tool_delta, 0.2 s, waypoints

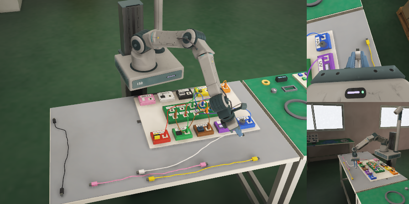R 412 1102 1166, 55 83 3, 7 0 -100, 15. Base. Camera 1241, 0 62 79, 100 0 0

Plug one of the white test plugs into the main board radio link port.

R499465470502480498485 B500500500
